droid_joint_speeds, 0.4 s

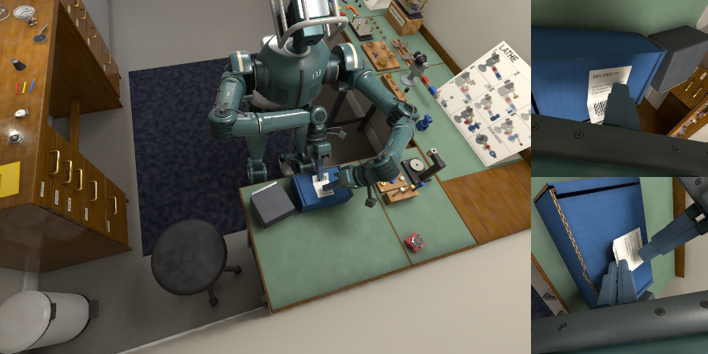R joints 107 18 -93 115 -119 87 5, 471 7 96, 70 6 -71, 71 5 71, 0. L joints 94 22 -78 67 -60 85 49, 527 14 103, -17 -56 -81, 7 -83 56, 0. Torso joints 251. Base. Camera 834 -306 897, -43 13 -89, 18 98 6

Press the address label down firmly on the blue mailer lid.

[-0.02, 0.00, -0.02, 0.01, -0.02, -0.01, 0.01, 1.00, -0.06, 0.00, -0.02, 0.03, -0.03, -0.06, -0.01, 1.00, -0.001, 0.000, 0.000, 0.000]
